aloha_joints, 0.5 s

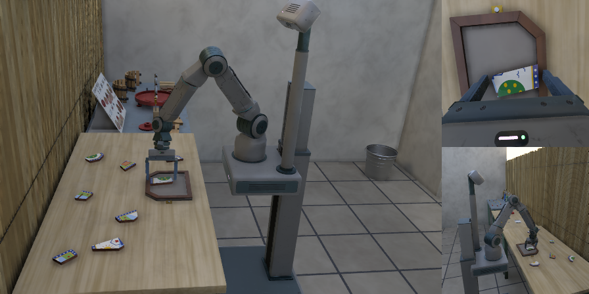R joints -34 33 -30 125 63 41 43, 465 139 40, 1 34 -94, 100 2 1, 105. Torso joints 528. Base. Camera 467 1766 895, -14 -91 -40, -99 12 6
[-0.595, 0.584, -0.524, 2.173, 1.093, 0.714, 0.756, 0.95, 0.528, 0.000, 0.000, 0.000]

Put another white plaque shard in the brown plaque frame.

[-0.640, 0.563, -0.581, 2.124, 1.025, 0.354, 0.663, 0.97, 0.528, 0.000, 0.000, 0.000]
